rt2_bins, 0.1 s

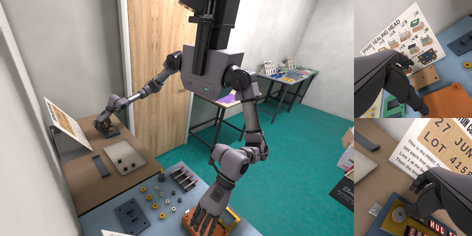R 428 -520 62, 0 0 -100, 99 -12 0, 39, tips 16 25 124, 23 79 125, 5 79 126, -11 40 66, -27 38 60. L 488 386 198, 0 0 -100, -100 0 0, 96, tips 15 12 123, 26 -105 124, 5 -106 125, -16 -106 122, -40 -102 103. Base. Camera 838 516 795, -65 -56 -51, -69 72 8

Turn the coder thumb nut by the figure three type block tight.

0 124 130 128 128 128 128 127 128 126 128 128 128 128 128 128 128 128 128 128 128 128 128 128 128 128 128 128 128 0 128 128 128 128 128 128 128 128 128 128 128 128 128 128 128 128 128 128
